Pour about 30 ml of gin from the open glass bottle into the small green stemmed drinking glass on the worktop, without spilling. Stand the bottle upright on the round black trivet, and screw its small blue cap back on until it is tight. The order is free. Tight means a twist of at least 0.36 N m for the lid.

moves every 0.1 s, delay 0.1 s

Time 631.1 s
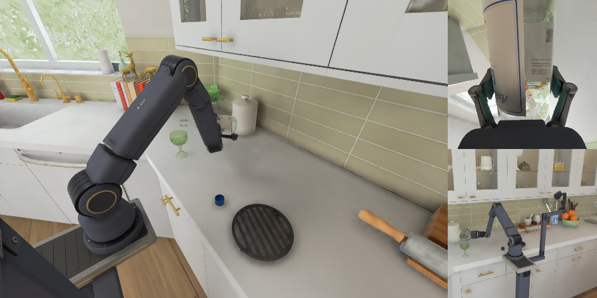C534 R487593448491507599480598491080e474522365

hold
hold
hold
hold
hold
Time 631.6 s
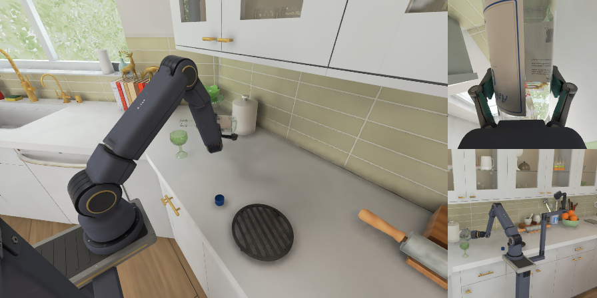C534 R487593448491507599480598491080e474522365

R500498500501500498500
R500498500501500497500
R500499499501500496500
R501498499502500496500
R501498500503500496500
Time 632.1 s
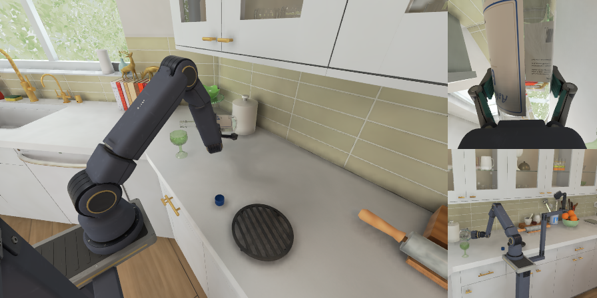C534 R487594448491506599484598492080e474522365

R501497500502500495500
R500496500502500495500
R500495500502500496500
R500495500502500497500
R500495500502500497500
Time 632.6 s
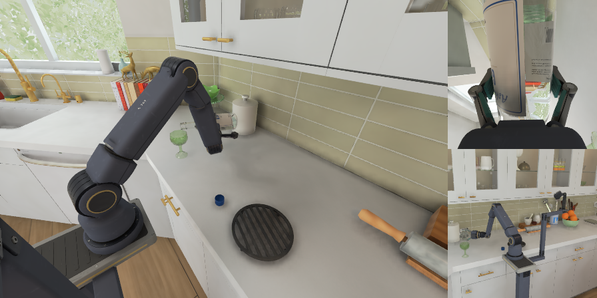C534 R487592448491503600492600496080e474522366

R500496499501500497500
R500496499
R500497500
hold
hold
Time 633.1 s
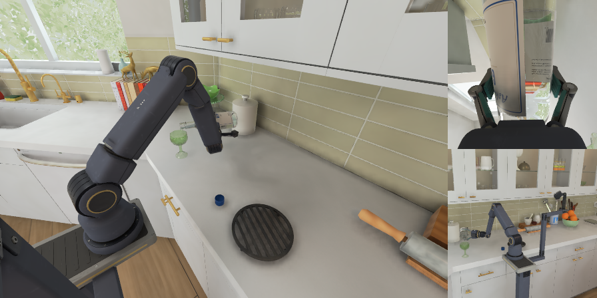C534 R487591448491502600494600497080e474522366

hold
hold
hold
hold
hold
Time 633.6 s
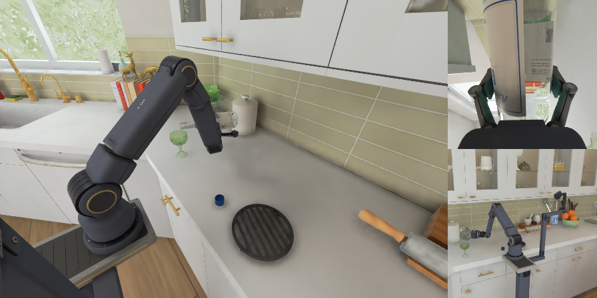C534 R487591448491502600494600497080e474522366

hold
hold
hold
hold
R500498500501500499500
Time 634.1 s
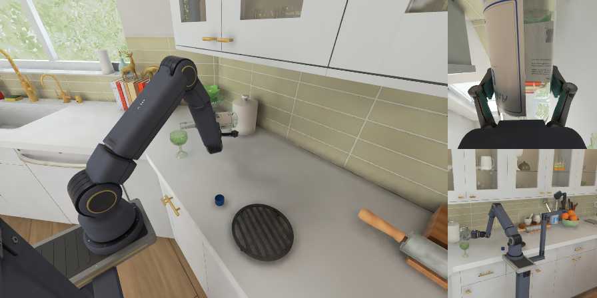C534 R487591448491502600494600497080e474522366

hold
hold
hold
hold
hold
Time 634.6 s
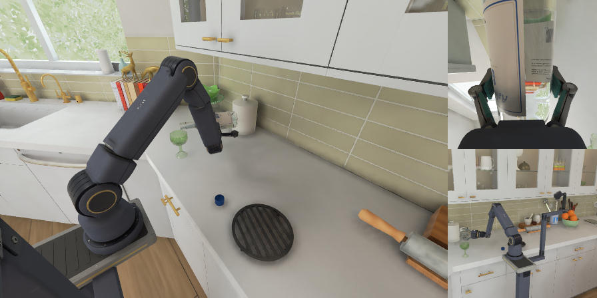C534 R487591448491502600494600498080e474522366

hold
hold
hold
hold
R500498500500500499500
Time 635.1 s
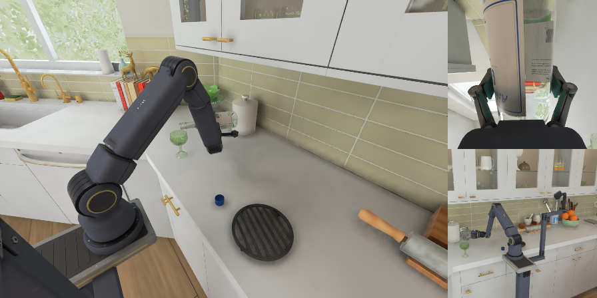C534 R487591448491502600494600498080e474522366

R500497500
hold
hold
hold
hold
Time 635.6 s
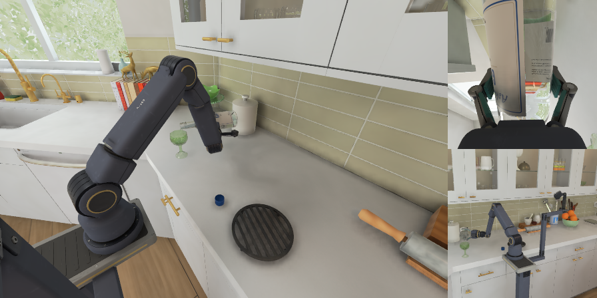C534 R487591448491502600495600497080e474522366

hold
hold
hold
hold
hold
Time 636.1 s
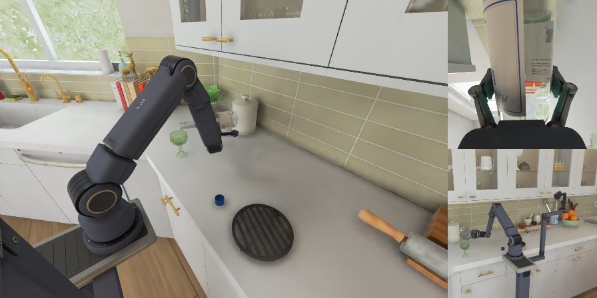C534 R487591448491502600495600497080e474522366

hold
R500498500501500499500
hold
hold
hold
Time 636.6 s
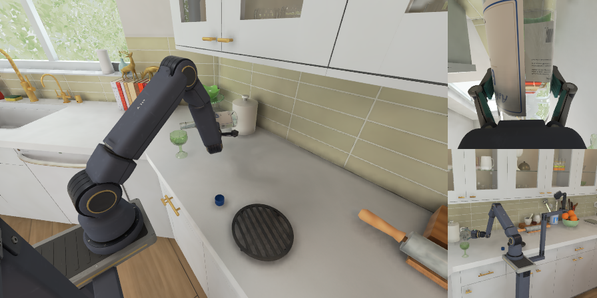C534 R487591448491502600495600498080e474522366

hold
hold
R500498500500500499500
hold
hold
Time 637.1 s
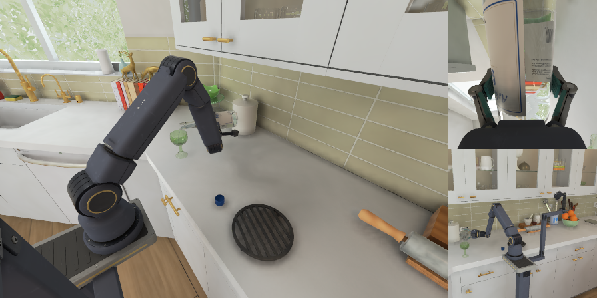C534 R487591448491502600496600498080e474522366

hold
hold
R500498500
hold
hold
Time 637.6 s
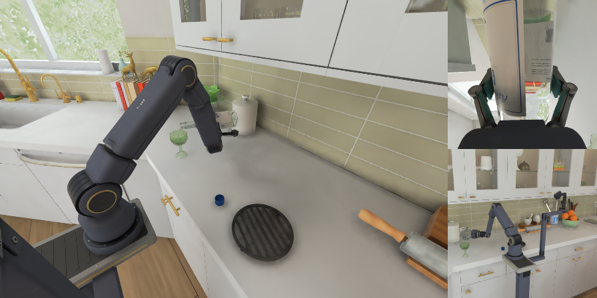C534 R487591448491502600496600498080e474522366

hold
hold
hold
hold
hold
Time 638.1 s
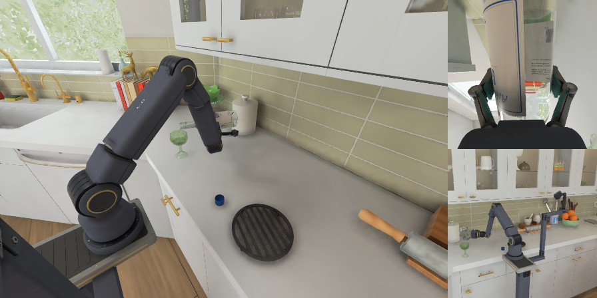C534 R487591448491502600496600498080e474522366

R500498499501500499500
hold
R500498500
hold
hold
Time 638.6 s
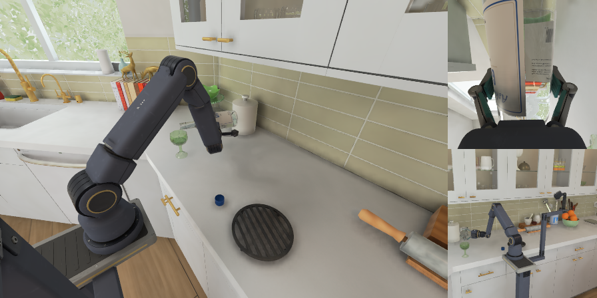C534 R487591448491501600496600498080e474522366

hold
hold
hold
hold
hold
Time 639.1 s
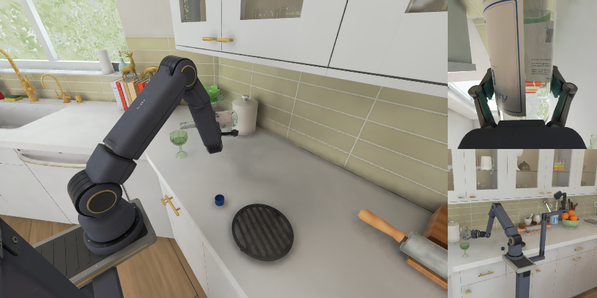C534 R487590448491501600496600498080e474522366

hold
hold
R500500500499500500500
R500502500499500502500
R500503500499500504500
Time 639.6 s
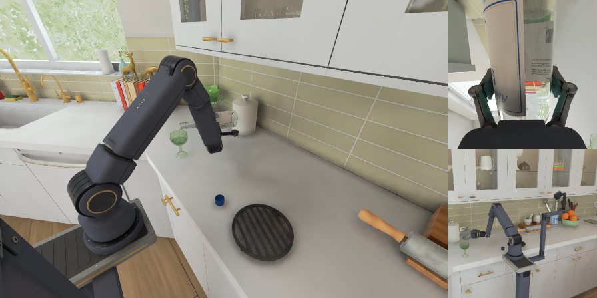C534 R487591448491502600495600497080e474522366

R500503499498500506500
R500501498496500507500
R500498497496501508500
R500491493496501510500
R500483487495501512500
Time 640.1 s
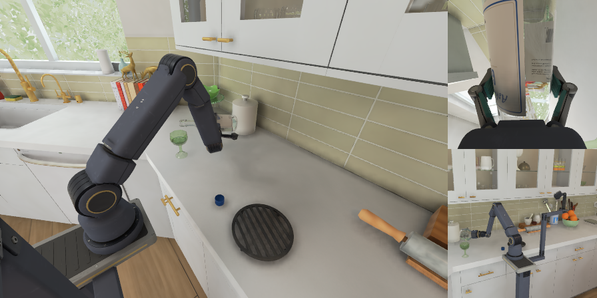C534 R487591446492508599478597490080e473519363

R501476482494502513500
R502472479494503514500
R502472478495504514500
R502475478495504515500
R502478478495503515500
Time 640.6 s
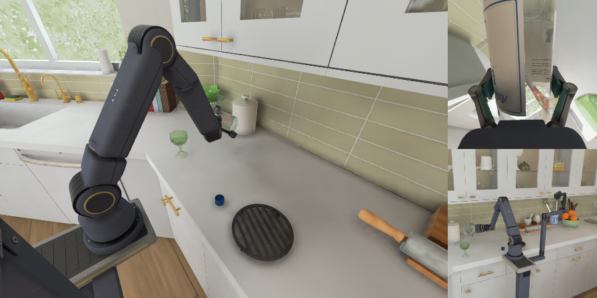C534 R488579436493518598453586481080e466507351

R502481478495503515500
R502486478495503515500
R502491477496503515500
R503496477496504516500
R503500478496504516500
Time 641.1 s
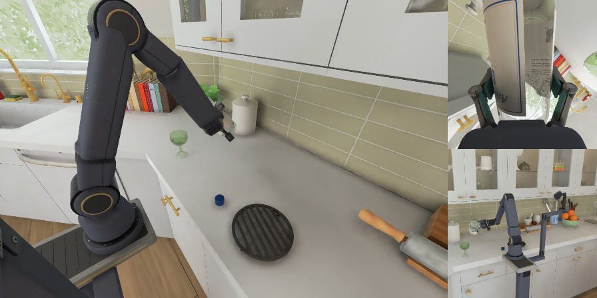C534 R489572423492526596427564477080e458499339

R502505478496503515500
R502510477496503516500
R502514477496503516500
R503519477496503516500
R502523478496503516500
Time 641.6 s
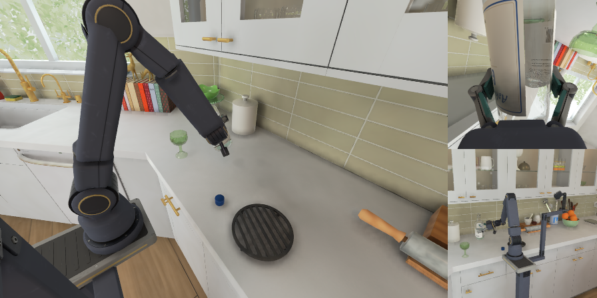C534 R490579409488532594408532478080e460499335

R502525478496504516500
R502526479497504516500
R501526480497503514500
R501523485498502510500
R500520490498501507500
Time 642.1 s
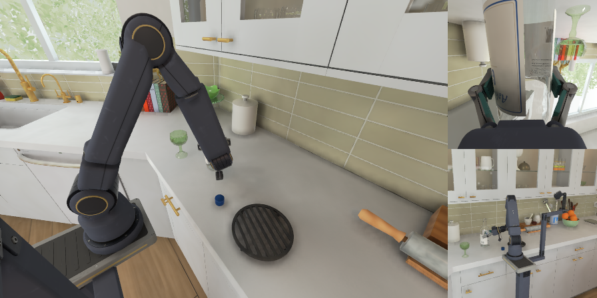C534 R491592399485534593402506482080e470504336

R500515495
R500510498499500501500
R500505500
R500501500
hold
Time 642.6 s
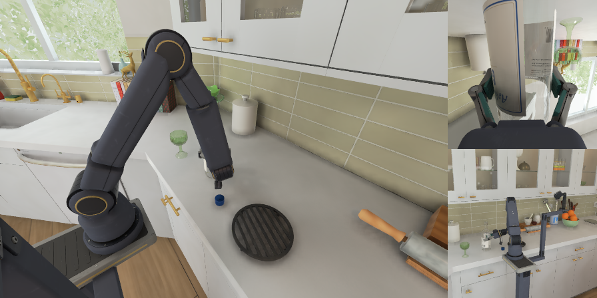C534 R491599397484534592402500482080e477509337

hold
R500499500
hold
hold
hold
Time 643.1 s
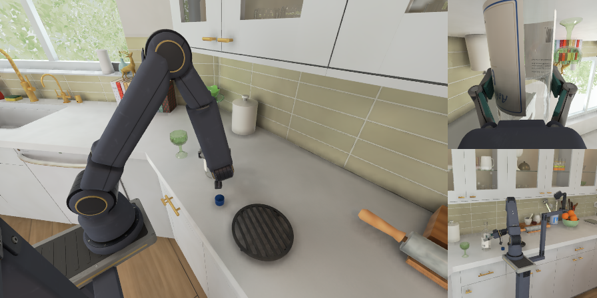C534 R491599397484534592402500483080e477509337

hold
hold
hold
hold
R500500500500500500516
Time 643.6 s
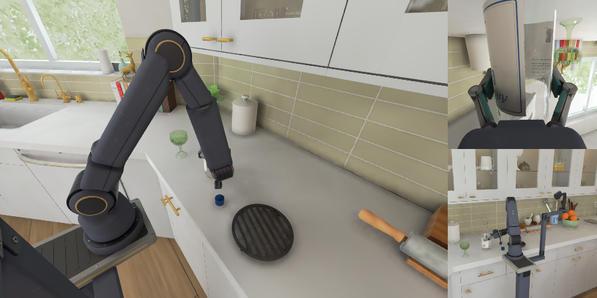C534 R491599397484534592402500483080e477508337

hold
hold
hold
hold
hold
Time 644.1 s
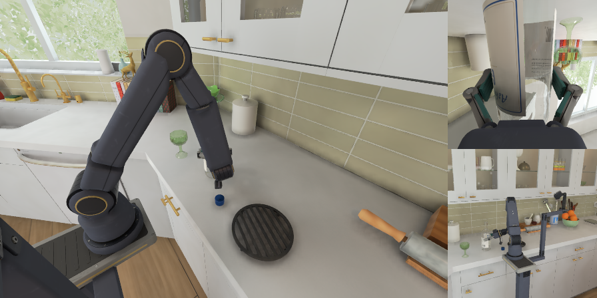C534 R491599397484534592402500482096e477508337

hold
hold
hold
hold
hold
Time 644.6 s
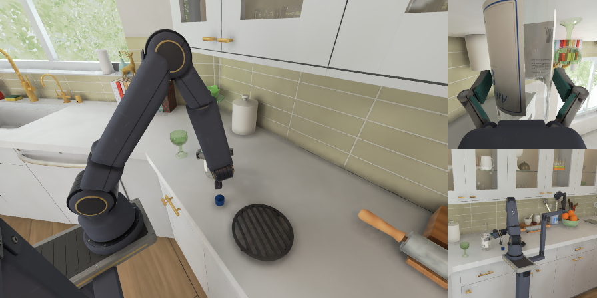C534 R491599397484534592402500483096e477508337

hold
R500500499
R501500497
R501498493
R502495486
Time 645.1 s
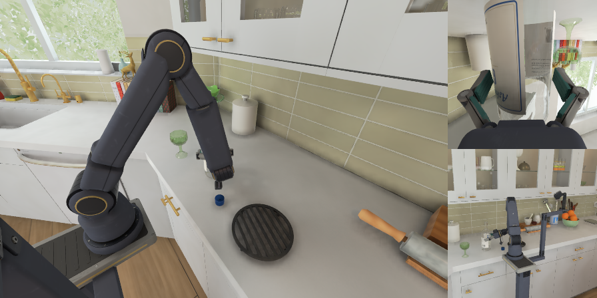C534 R491599396484534592402501483096e477508336

R504493479
R505491472
R507490469499501499500
R511494470497502496500
R515500473496504491500
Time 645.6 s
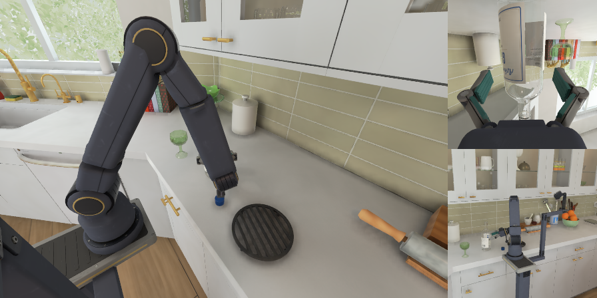C534 R495594381487537592401503484096e473504329

R520506480493506486500
R524510487491508482500
R527511493490508479500
R527510497488508478500
R527510499486508478500
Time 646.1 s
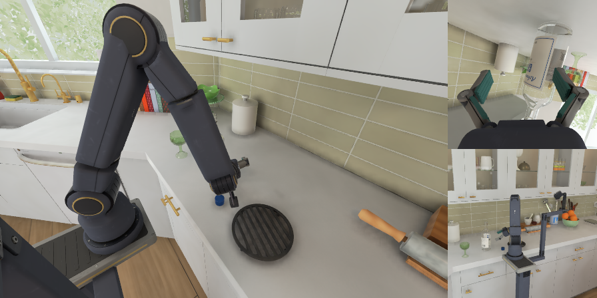C534 R508599374515552584407536494096e469502328

R526509499484507479500
R523508498482507481500
R519507497480507484500
R515506495478507488500
R510505494476507492500
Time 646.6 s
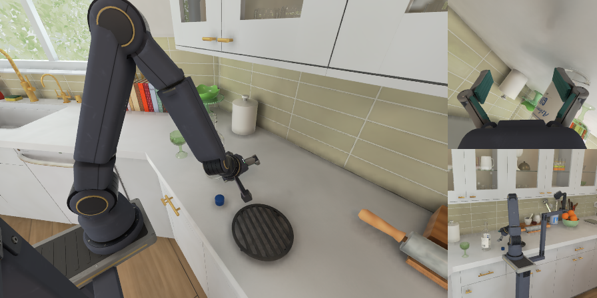C534 R519603373541566563421560488096e463499332

R503503493475507496500
R496501491475507501500
R489500490475506505500
R484498488475505508500
R479497486477503511500
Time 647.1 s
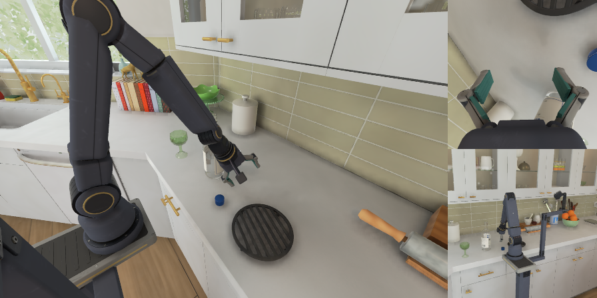C534 R517604367545588516418548468096e452496333

R474498484480501514500
R470499484485497518500
R469499485491494521500
R473499489498493521500
R479498492502494518500
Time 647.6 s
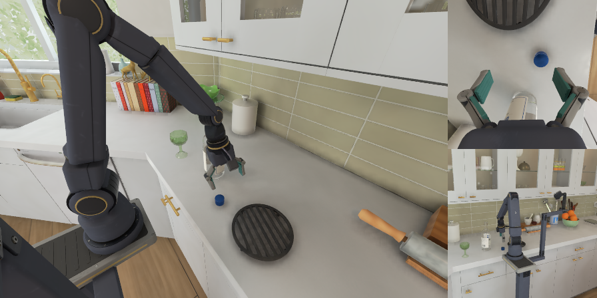C534 R503603359517598495411513456096e451495329

R486498495503495513500
R492499498502497508500
hold
R500500500501500501500
hold
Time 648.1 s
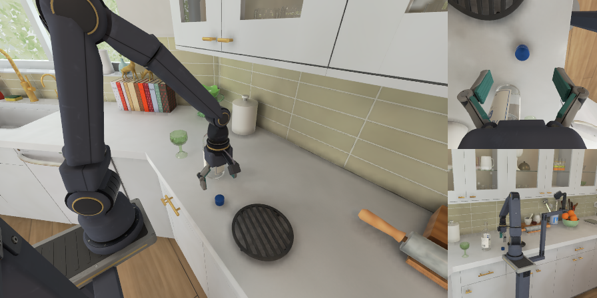C534 R497602358500600500413500450096e452495326

hold
R500503500500500500460
R500507500500500500460
R500513500500500500460
R499519500
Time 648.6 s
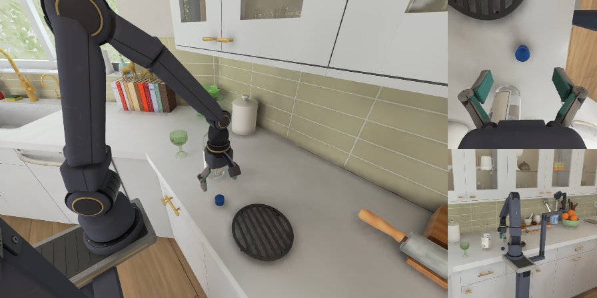C534 R497605358499600500413499450090e454496327

R500523500500500499464
R500524500
R499523500e516507511
R500520500500500500500
R500516500
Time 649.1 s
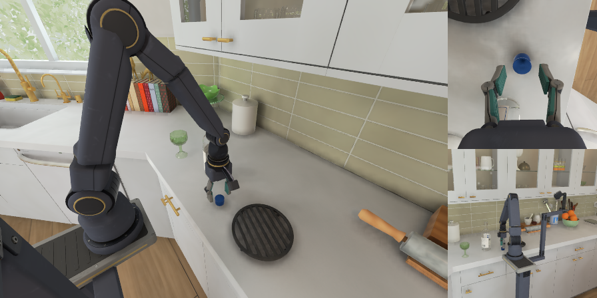C534 R497618358500600500413500450054e463500332

R500512500
R500508500
R500504500
R500502500
hold
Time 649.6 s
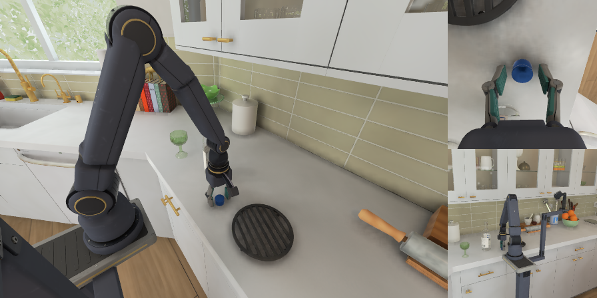C534 R497622358500600500413500450054e467501333

hold
hold
R500500500500500500460
R500500500500500500460
R500500500500500500460
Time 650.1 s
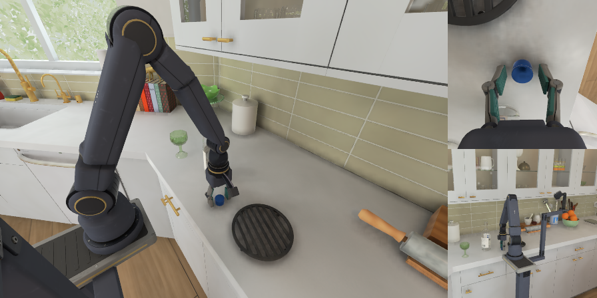C534 R497622358500600500413500450054e467501333

hold
R500500500500500500460
R500500500500500500460
R500500500500500500466
hold
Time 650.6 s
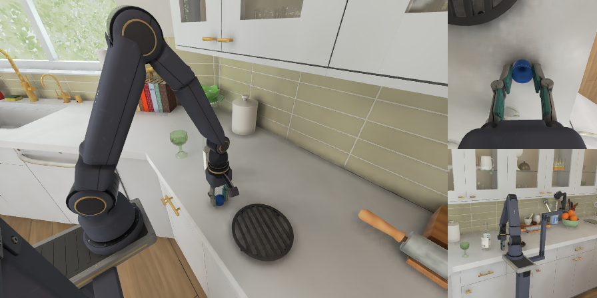C534 R497622358500600500413500450034e467501333

hold
hold
hold
hold
hold
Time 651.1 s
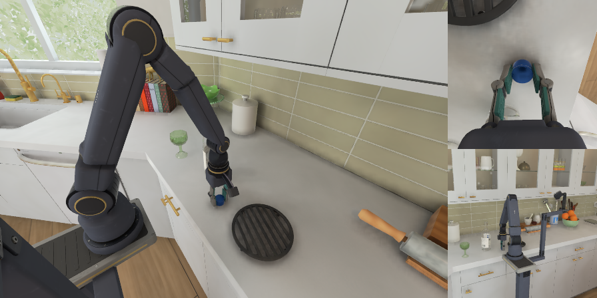C534 R497622358500600500413500450033e467501333

hold
hold
hold
R500497500500499499500
R499492500499497498500
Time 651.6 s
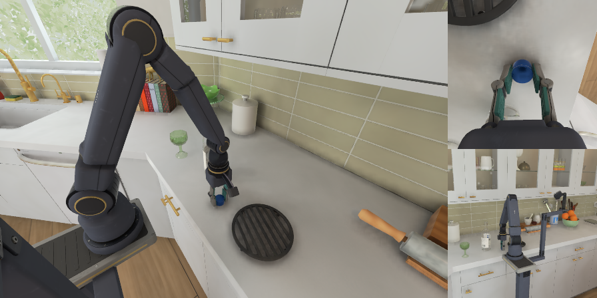C534 R497622358501600500413500450033e466501333

R499484502497495497500
R498475503496492495500
R497466505496490493500
R495459508496487492500
R493456509497485492500
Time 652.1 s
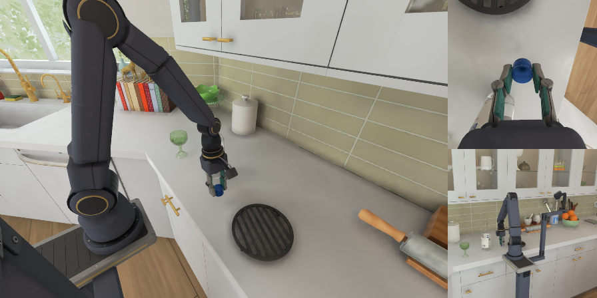C534 R496609359511599495422505438033e454496331

R492455510498485492500
R492455511498485493500
R491455512498484494500
R491455512499482495500
R491455513500481496500
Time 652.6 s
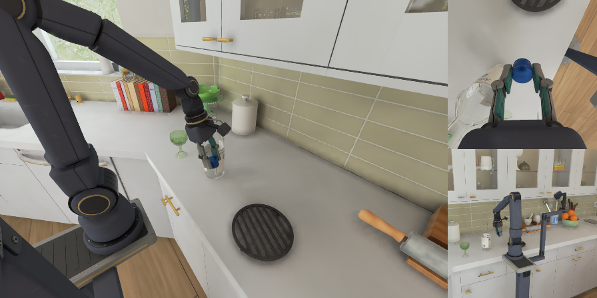C534 R490581366527596498448513415033e428492320

R492455515501481497500
R493455516502479499500
R495457519502477501500
R498460523501476503500
R501465527500474505500
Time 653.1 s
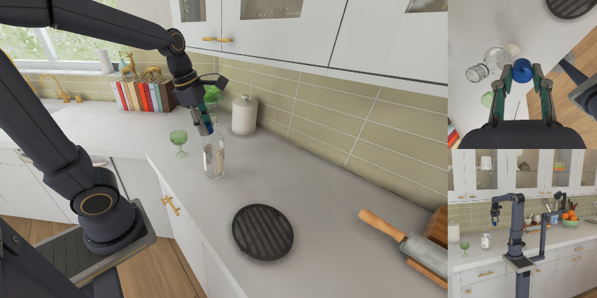C534 R487558374527596510482516403033e420493314

R504472530500473506500
R507483531497473507500
R508494531493473508500
R508503526491476508500
R506509519490480507500
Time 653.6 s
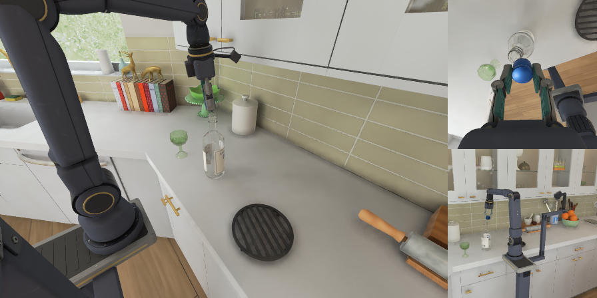C534 R490548391506599510534508406033e439493328

R504511512491485505500
R502509506494490502500
R500505502497495501500
hold
R500500501499500500500
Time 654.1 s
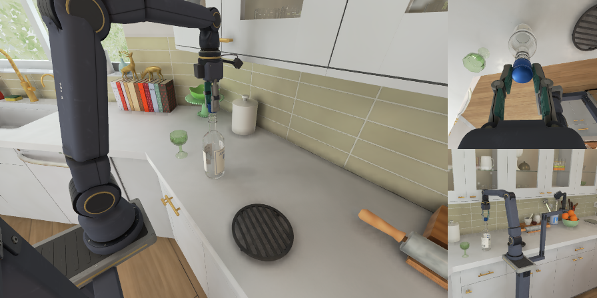C534 R491552395500600501549501413033e446495334

hold
hold
R500501499502500499500
R498501497504500497500
R497501497506500495500
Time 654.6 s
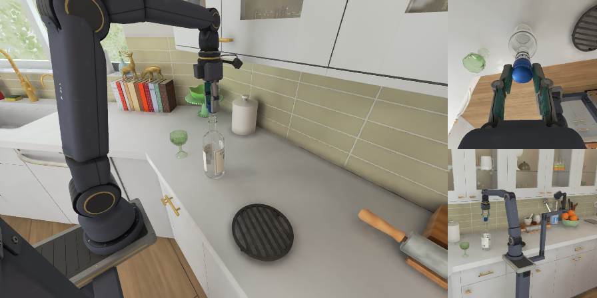C534 R491552394502600503549501413033e444494333

R496501497507500495500
R496501497507500495500
R497501497507500494500
R498502497507500494500
R498502497507500494500
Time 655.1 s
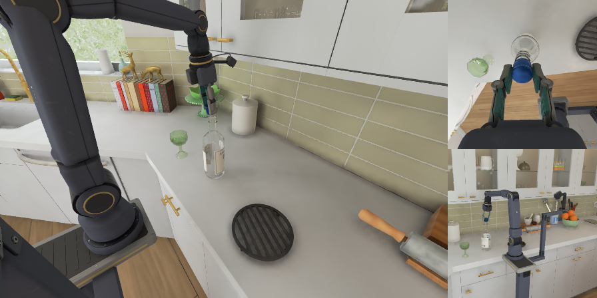C534 R489553393513598516550508413033e435492325

R498503498505500496500
R500505500
R501505501
R501503501
R501502502
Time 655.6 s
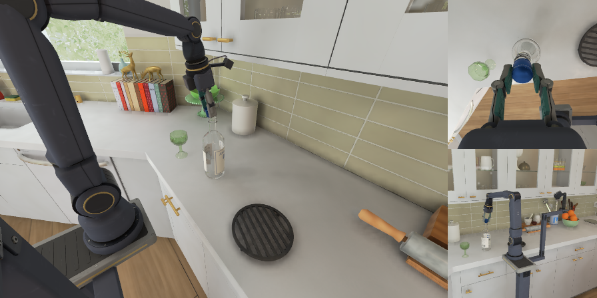C534 R489555393516597520550510414033e433492323

R502501503
R502500503
R502499503
R502500503497500503500
R502501503492500506500
